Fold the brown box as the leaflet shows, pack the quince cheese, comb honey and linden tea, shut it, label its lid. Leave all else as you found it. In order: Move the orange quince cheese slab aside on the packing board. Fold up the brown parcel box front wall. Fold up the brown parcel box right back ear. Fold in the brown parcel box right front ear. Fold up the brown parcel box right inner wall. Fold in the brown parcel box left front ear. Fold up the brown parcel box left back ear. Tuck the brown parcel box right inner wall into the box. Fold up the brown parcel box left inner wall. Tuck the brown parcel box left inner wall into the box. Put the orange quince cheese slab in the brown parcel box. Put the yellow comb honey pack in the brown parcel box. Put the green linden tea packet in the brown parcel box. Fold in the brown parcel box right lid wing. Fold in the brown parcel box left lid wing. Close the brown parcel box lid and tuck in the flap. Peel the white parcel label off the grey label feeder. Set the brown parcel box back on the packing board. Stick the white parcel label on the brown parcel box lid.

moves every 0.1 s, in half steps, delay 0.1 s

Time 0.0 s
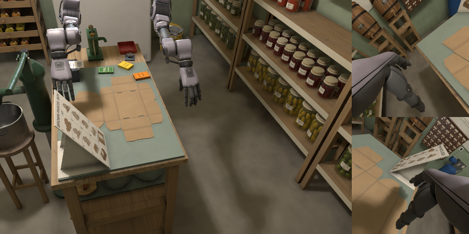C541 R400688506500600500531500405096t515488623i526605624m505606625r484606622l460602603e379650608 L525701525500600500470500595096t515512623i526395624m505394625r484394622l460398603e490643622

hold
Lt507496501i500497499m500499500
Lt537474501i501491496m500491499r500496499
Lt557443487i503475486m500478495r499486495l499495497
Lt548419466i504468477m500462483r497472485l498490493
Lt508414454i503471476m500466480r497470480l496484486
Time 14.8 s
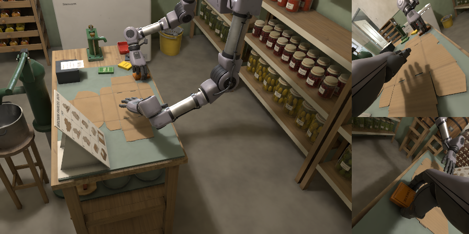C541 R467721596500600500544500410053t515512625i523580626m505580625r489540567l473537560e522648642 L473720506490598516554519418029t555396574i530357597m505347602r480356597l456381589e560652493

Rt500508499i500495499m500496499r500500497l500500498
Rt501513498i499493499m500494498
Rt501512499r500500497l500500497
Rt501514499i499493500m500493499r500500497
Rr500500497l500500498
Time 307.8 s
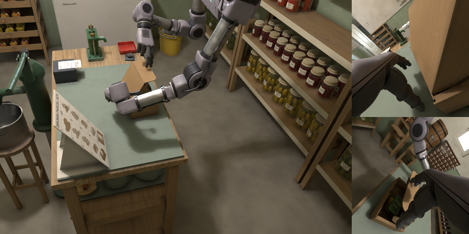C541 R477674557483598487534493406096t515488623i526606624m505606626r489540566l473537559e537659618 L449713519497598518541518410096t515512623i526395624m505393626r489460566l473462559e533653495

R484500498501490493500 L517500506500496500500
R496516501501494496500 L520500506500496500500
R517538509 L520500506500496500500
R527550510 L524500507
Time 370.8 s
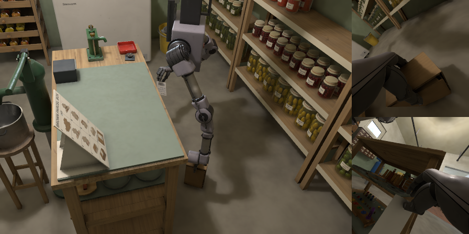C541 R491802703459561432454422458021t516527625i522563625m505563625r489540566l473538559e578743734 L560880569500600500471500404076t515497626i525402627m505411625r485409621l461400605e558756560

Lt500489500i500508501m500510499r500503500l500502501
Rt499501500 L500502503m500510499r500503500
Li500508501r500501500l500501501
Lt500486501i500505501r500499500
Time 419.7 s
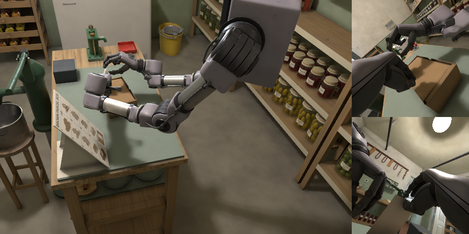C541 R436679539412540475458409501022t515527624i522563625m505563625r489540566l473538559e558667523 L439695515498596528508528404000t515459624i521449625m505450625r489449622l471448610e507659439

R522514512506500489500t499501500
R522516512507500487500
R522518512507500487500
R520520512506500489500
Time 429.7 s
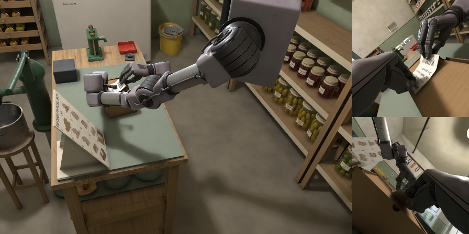C541 R449699545420555476456419461000t515537623i520548624m505545624r488543556l472540551e564668537 L431703534497594534508534406000t514459623i521450625m505450624r489449622l471448610e493644452

L504516499500500500500t501486494i499506496m500505498
L510516502t502478489i499511494m500507497
R500500500 L518516507t503479490i499513493
L528516509
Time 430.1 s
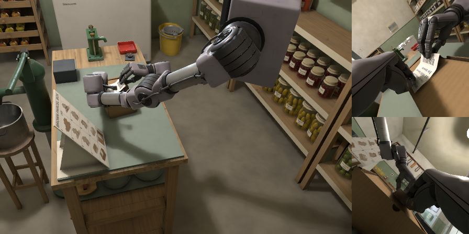C541 R449700545420555476456419461000t515537623i520548624m505545624r488543556l472540551e564668537 L431704535496594534508534406000t514455621i521449625m505451624r489449622l471448610e492643452

L537516512t504480491
L535518510i499514494
L534518509
L530518507t504480491
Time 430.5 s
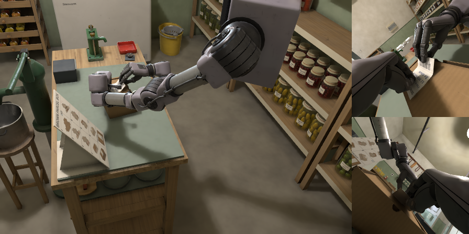C541 R449699545420555476456419461000t515537623i520548624m505545624r488543556l472540551e564668537 L435704537496594534508535406000t514454621i521448625m505451624r489449622l471448610e496646452

L523520503i499515493
Li499516493
Ri499488494m500488492 Lt504480491
hold
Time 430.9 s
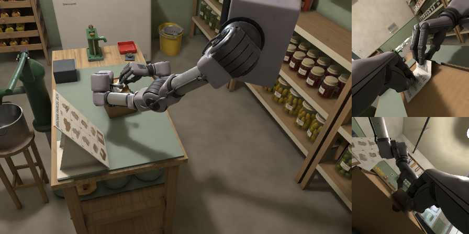C541 R449699545420555476456419461000t515537623i520548624m505545624r488543556l472540551e564668537 L436704538496594534508535407000t514453621i521448626m505451624r489449622l471448610e499648453

hold
Lt504480490
L513522499
L510524499
L509526497
L507526496
hold
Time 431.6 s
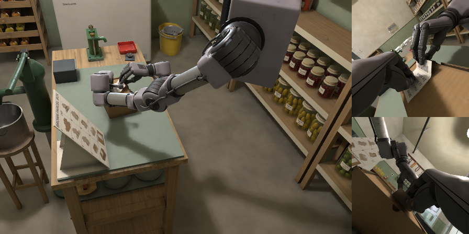C541 R449700545420555476456419461000t515537623i520548624m505545624r488543556l472540551e564668537 L436704538496594535508535407000t514453621i521448626m505451624r489449622l471448610e498648453

hold
hold
Rt501515495i499491496m500491494
R503500500t500505498i500497498m500497498
Rt500499500i500501500m500501500
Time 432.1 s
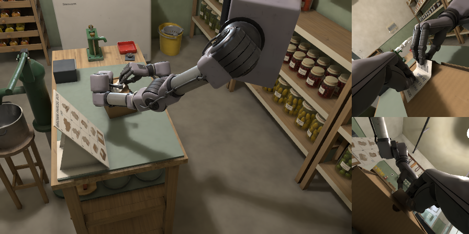C541 R449700545420555476456419461000t515537623i520548624m505545624r488543556l472540551e564668537 L436704538496594535508535407000t514453621i521448626m505451624r489449622l471448610e498647453

R504498501 L509524497
Rt500499500i500501500m500501500
R506498500i500501500m500501500
Rt500499500i500502500m500502500
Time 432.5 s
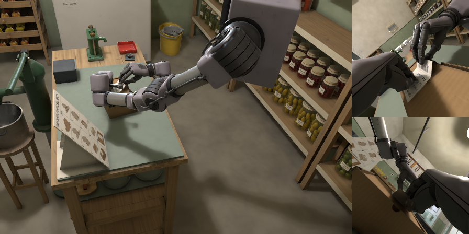C541 R449699545420555476456419461000t515534623i521549624m505547624r488543556l472540551e564668537 L436704538496594535508535407000t514453621i521448626m505451624r489449622l471448610e498647453

R507500501t500500499
hold
R508500503
R511500506
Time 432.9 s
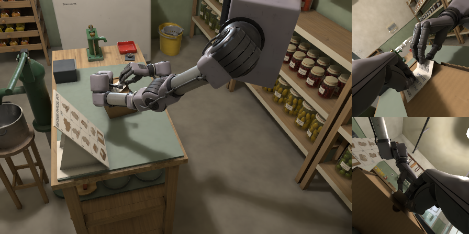C541 R450699545420555476456419461003t515531623i521551624m505549624r488543556l472540551e565668537 L436704538496594535508535407000t514453621i521448626m505451624r489449622l471448610e498647453

R515502507t500503499
R515502507t500504499
R517500509t500505498
R517500509t500506498
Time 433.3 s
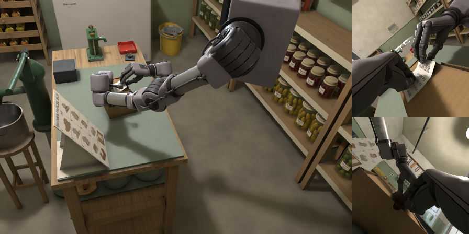C541 R451700545420555475457419461004t516531623i521551624m505549624r488543556l472540551e565668537 L436704538497594535508535407000t514453621i521448626m505451624r489449622l471448610e498647453

R520500509
R520500509
R520498509t499506498
R503500500
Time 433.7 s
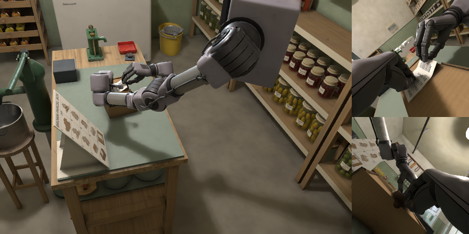C541 R452700546420555476457419461003t516532623i521551624m505549624r488543556l472540551e567669538 L436704538496594535507535407000t514452621i521447626m505450624r489449622l471448610e498647453

hold
hold
hold
Rt500501500
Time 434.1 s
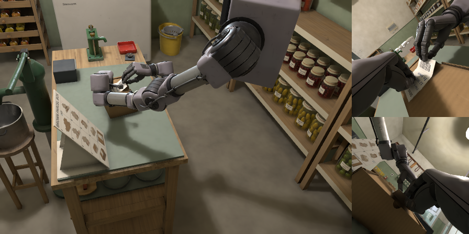C541 R452700547420555476456419461000t515536622i521551624m505549624r488543556l472540551e567669538 L436704538496594535507535407000t514452621i521447626m505450624r489449622l471448610e498647453

R503500497
Rt500496500i500504500m500504500r500500501l500500501
R503498497t500491501i501513500m500512500r500499505l500499504
R504498499t500487502i501514501m500515501r500497506l500499504
Rt500488502m500512501r500498507l500499505
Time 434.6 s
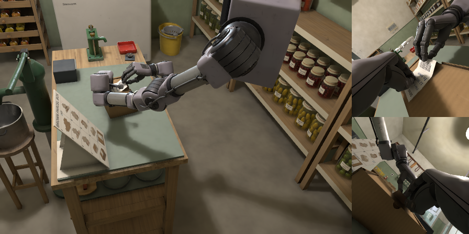C541 R453700547420555476456419461008t515532622i521556624m505554624r488542557l472540553e567669538 L436704538496594535507535407000t514452621i521447626m505450624r489449622l471448610e498647453

R504498501t499490502r500499505l500499504 L510526493
Rl500499503
R506500503t498497500r500500502l500499502
R510502502t499501500
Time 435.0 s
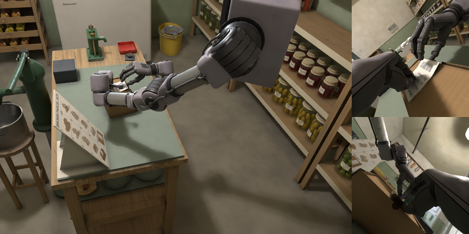C541 R453699547420555476457419461030t516520625i522566625m505566625r489540565l473538558e568669538 L436704538496594535507535407000t514452621i521447626m505450624r489449622l471448610e498647453

R513502504
R516500504t499501500
R516500504t499501499
R514502503t500502499
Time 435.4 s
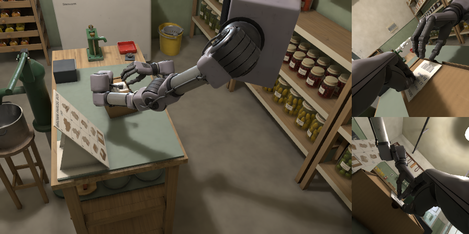C541 R454699548420555476457419461029t515521625i522566625m505566625r489540566l473537559e569669538 L436704538496594535507535407000t514452621i521447626m505450624r489449622l471448610e498647453

R513502504t500503500
R513502504t500503500
R511502503t500503500
Rt500503500
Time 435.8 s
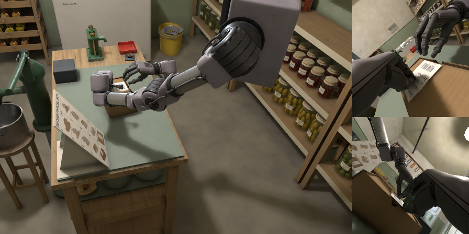C541 R457699549420555476456419461026t515524624i522566625m505566625r489540566l473537559e571669539 L436704538496594535507535407000t514452621i521447626m505450624r489449622l471448610e498647453

hold
hold
Rt500501500
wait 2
R506502497
hold
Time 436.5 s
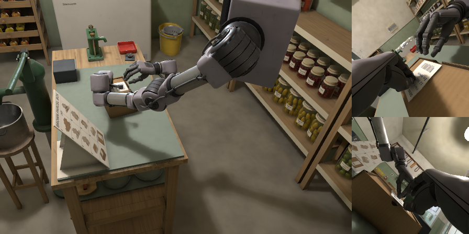C541 R457699549420555476456419461023t515528624i522566625m505566625r489540566l473537559e571669539 L436704538496594535507535407000t514452621i521447626m505450624r489449622l471448610e498647453

R506502497
hold
hold
R517478514t500498500i500502500m500502500
R531454534t500495500i501505500m500506500
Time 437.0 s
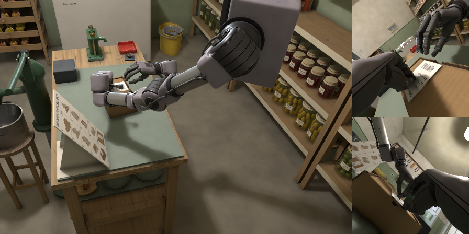C541 R458699549420555476456419461023t515528624i522566625m505566625r489540566l473537559e572669539 L436704538496594535507535407000t514452621i521447626m505450624r489449622l471448610e498647453

R535446556t500492500i501508500m500509500
R529448564t500490500i501510500m500510500
R525448571t500489500i501511500m500510500
R523452575t500489500i501511500m500510500
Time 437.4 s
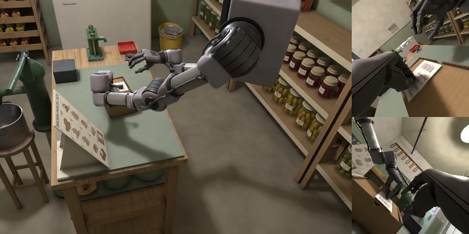C541 R464687561420555476456419461043t515518624i523576625m505576625r489540566l473537559e579668548 L436704538496594535507535407000t514452621i521447626m505450624r489449622l471448610e498647453

R522452579t500489500i501511500m500511500
R522452579t500489500i501511500m500511500
R522452577t500489500i501510500m500511500
R520456570t500489500i501510500m500511500
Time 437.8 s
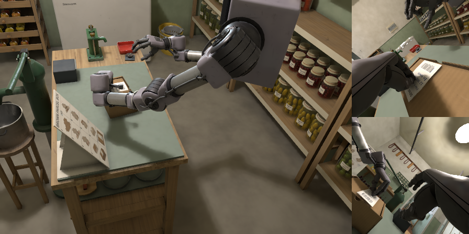C541 R468677578420555475456419461071t515504624i524591625m505590625r489540566l473537559e582663561 L436704538496594535507535407000t514452621i521447626m505450624r489449622l471448610e498647453

R514472545t500489500i501510500m500511500
R507492516t501490499i501510499m500510500
Rt501493499m500507500
hold
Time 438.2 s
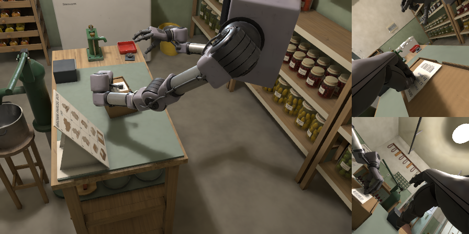C541 R469671586420555475456419461096t515490624i526604625m505604625r489540566l473537559e583659568 L436704538496594535507535407000t514452621i521447626m505450624r489449622l471448610e498647453

L510524493
L510520493
L513516493
L526512495499506496500
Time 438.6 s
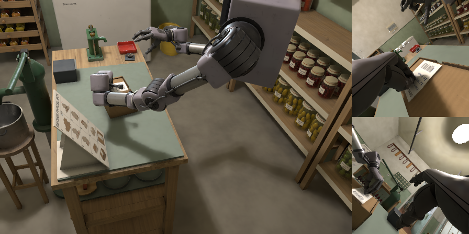C541 R469672586420555476456419461096t515488623i526606624m505606625r489540566l473537559e583659568 L436704538496594535508535407000t514452621i521447626m505450624r489449622l471448610e498647453

L538512496500510494500
L547512499501512496500m500507497
L545512501501512496500
L545510503503514497500
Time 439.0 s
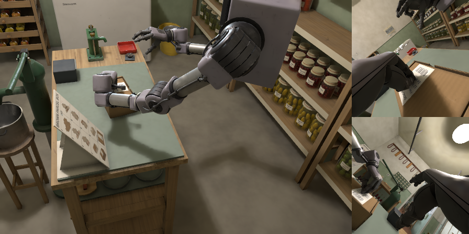C541 R469672586420555476456419461096t515488623i526606624m505606625r489540566l473537559e583659568 L442704538499593536502536407000t514452621i521447626m505450624r489449622l471448610e501650452

L542510506504516496500
L541508510506516497500
L538508513506514497500
L532508516507512496500
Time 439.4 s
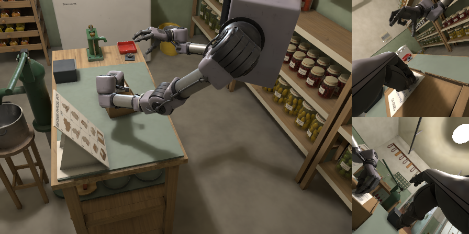C541 R470672586420555476456419461096t515488623i526606624m505606625r489540566l473537559e583659568 L450705540504592539492539408000t514452621i521447626m505450625r489449622l471448610e503651453

L522506520506510497500
L504506524504502499500t503484492i499516493m500506497
L491506525500496500500t502493496i499510496m500503499
L479506515494492500500t501501500i500505499m500500501
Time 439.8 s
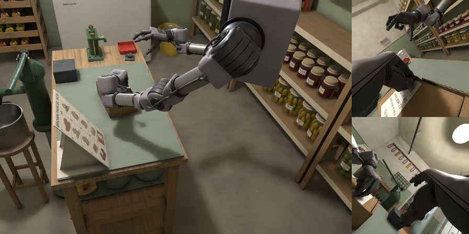C541 R470672586420555476456419461096t515488623i526606624m505606625r489540566l473537559e583659568 L453705545507590543489543410000t514453621i521447626m505451624r489449622l471448610e502649456

L470508501490488498500t500505500i500503499m500499501
L466508488489484500500t500499499i500506498m500501500
L465510481487484501500t501488495i499511495m500504498
L464510477490484501500t503478490i499515493m500507497
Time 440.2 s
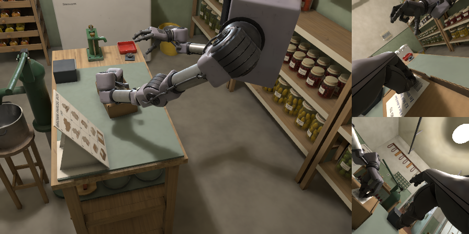C541 R470672586420555476456419461096t515488623i526606624m505606625r489540566l473537559e583659568 L446705545503593538497538407000t514456621i521449626m505450625r489449622l471448610e499645457

L461510474493482501500i499515493
L462512473494482500500i499514493
L465512473496482499500t505479490i499514493m500508496
L465512473497480500500i499514493
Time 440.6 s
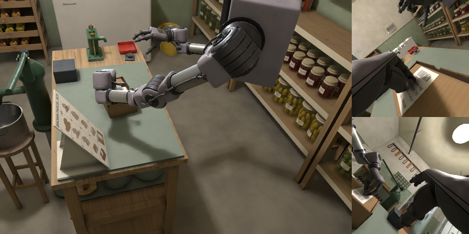C541 R470672586420555476456419461096t515488623i526606624m505606625r489540566l473537559e583659568 L438704541498594534508534406000t513454621i521451625m505450625r489449622l471448610e497646455

L466512474497482500500i499514493
L479512481496488499500i499514493
L490512487i499514493
Li499514493
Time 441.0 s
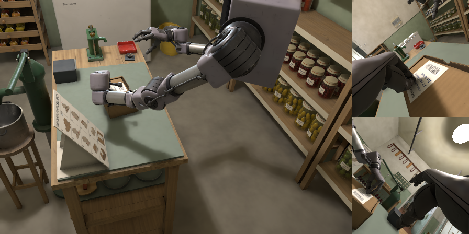C541 R470672586420555476456419461096t515488623i526606624m505606625r489540566l473537559e583659568 L433704538495594533517533407000t513454621i521451625m505450625r489449622l471448610e497646453

Li499514493
Li499514493
Li499514493
Li499514493
Li499514493
Li499514493
Li499514493
Li499514493
Li499514493
Li499514493
Li499514493
Li499514493
Li499514493
Li499514493
Li499514493
Li499514493
Li499514493
Li499514493
Li499514493
Li499514493
Li499514493
Li499514493
Li499514493
Li499514493
Li499514493
L506514494499502499500i499514493
L513514496500504500500i499514493
L521514499500506500500i499514493
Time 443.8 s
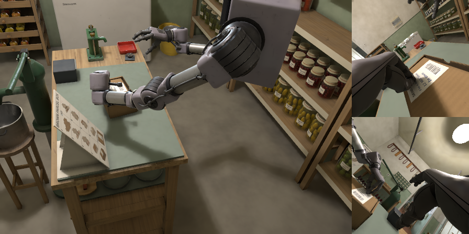C541 R470672586420555476456419461096t515488623i526606624m505606625r489540566l473537559e583659568 L432704538495594533516533407000t513454621i521451625m505450625r489449622l471448610e497646453

L530514502499508499500i499514493
L532514505499508499500i499514493
L532516505499508499500i499514493
L528516503499508499500i499514493
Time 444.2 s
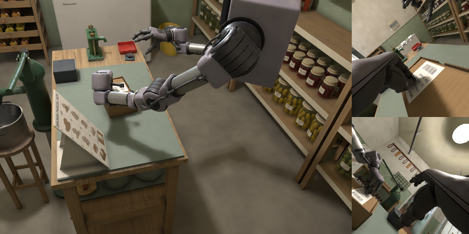C541 R469672586420555476456419461096t515488623i526606624m505606625r489540566l473537559e583659568 L436704539495594534511534407000t513454621i521451625m505450625r489449622l471448610e499648453

L520514500i499514493
Li499514493
Li499514493
Li499514493
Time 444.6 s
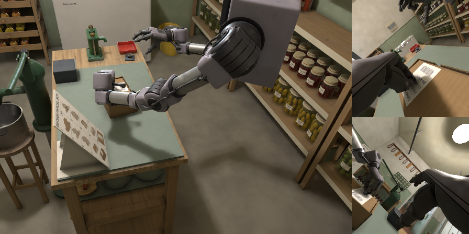C541 R469672586420555476456419461096t515488623i526606624m505606625r489540566l473537559e583659568 L438704540496594534509534406000t513454621i521451625m505450625r489449622l471448610e500648454

Li499514493
Li499514493
Li499514493
Li499514493
Li499514493
Li499514493
Li499514493
Li499514493
Li499514493
Li499514493
Li499514493
Li499514493
Li499514493
Li499514493
Li499514493
Li499514493
Li499514493
Li499514493
Li499514493
Li499514493
Li499514493
Li499514493
Li499514493
Li499514493
Li499514493
Li499514493
Li499514493
Li499514493
Li499514493
Li499514493
Li499514493
Li499514493
Li499514493
Li499514493
Li499514493
Li499514493
Li499514493
Li499514493
Li499514493
Li499514493
Li499514493
L509504497i499514493
L509494497i499514493
L507484499i499514493
L503470497501500499500t505480491i499511495m500507496
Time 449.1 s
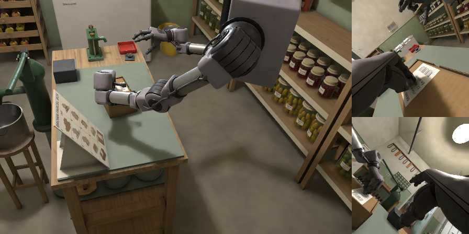C541 R470672586420555476456419461096t515488623i526606624m505606625r489540566l473537559e583659568 L439704539497594533509533406000t513454621i521451625m505450625r489449622l471448610e501649454

L511446486501504499500t503496500i500496501m500493502r499487503l498489502
L530426471501510499500t500530506i502474504m500465504r497466504l494470501
L551428458504522499500t498555503i504453500m500453502r496454501l491457495
L566446453506532497500t501553499i504458498m500457497r496460496l493469494
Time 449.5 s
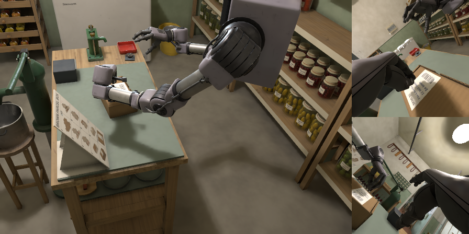C541 R470672586420555476456419461096t515488623i526606624m505606625r489540566l473537559e583659568 L442693537498594534506534406004t514458624i521441628m505437628r488433626l468434612e506653452

L574454447506536497500t502531495i503471495m500477496l497484495
L578454446506538497500m500490497l498492496
L578454449506538497500t501504499
L577454450506538497500
